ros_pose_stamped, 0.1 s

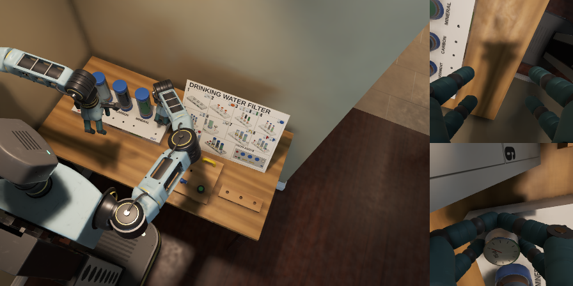R 566 -100 62, 0 0 -100, -99 15 0, 0, tips 19 -9 125, 19 3 123, -19 26 131, -19 -25 130. L 341 31 311, 0 0 -100, -94 -33 0, 56, tips 19 36 130, 19 -36 131, -19 -36 131, -19 36 131. Base. Camera -35 -456 1322, 41 9 -91, 36 -93 8
right_pose: {position: {x: 0.5656, y: -0.0998, z: 0.0619}, orientation: {x: 0.654, y: -0.757, z: -0.001, w: 0.000}}
right_gripper: {position: 0.0000}
right_thumb: {thumb_x: 0.0186, thumb_y: -0.0089, thumb_z: 0.1250}
right_index: {index_x: 0.0186, index_y: 0.0026, index_z: 0.1225}
right_middle: {middle_x: -0.0186, middle_y: 0.0256, middle_z: 0.1307}
right_ring: {ring_x: -0.0186, ring_y: -0.0252, ring_z: 0.1305}
left_pose: {position: {x: 0.3413, y: 0.0314, z: 0.3108}, orientation: {x: 0.815, y: -0.580, z: 0.002, w: 0.002}}
left_gripper: {position: 0.0557}
left_thumb: {thumb_x: 0.0191, thumb_y: 0.0360, thumb_z: 0.1304}
left_index: {index_x: 0.0186, index_y: -0.0359, index_z: 0.1306}
left_middle: {middle_x: -0.0186, middle_y: -0.0358, middle_z: 0.1308}
left_ring: {ring_x: -0.0186, ring_y: 0.0356, ring_z: 0.1310}
base: {forward: 0.0000, left: 0.0000, turn_left: 0.000}

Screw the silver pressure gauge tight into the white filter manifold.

right_pose: {position: {x: 0.5574, y: -0.0963, z: 0.0622}, orientation: {x: 0.463, y: -0.886, z: 0.001, w: -0.002}}
right_gripper: {position: 0.0306}
right_thumb: {thumb_x: 0.0186, thumb_y: -0.0235, thumb_z: 0.1307}
right_index: {index_x: 0.0186, index_y: 0.0234, index_z: 0.1305}
right_middle: {middle_x: -0.0186, middle_y: 0.0231, middle_z: 0.1308}
right_ring: {ring_x: -0.0186, ring_y: -0.0233, ring_z: 0.1310}
left_pose: {position: {x: 0.3411, y: 0.0313, z: 0.3109}, orientation: {x: 0.815, y: -0.580, z: 0.002, w: 0.001}}
left_gripper: {position: 0.0560}
left_thumb: {thumb_x: 0.0187, thumb_y: 0.0366, thumb_z: 0.1303}
left_index: {index_x: 0.0186, index_y: -0.0366, index_z: 0.1306}
left_middle: {middle_x: -0.0186, middle_y: -0.0360, middle_z: 0.1308}
left_ring: {ring_x: -0.0186, ring_y: 0.0355, ring_z: 0.1310}
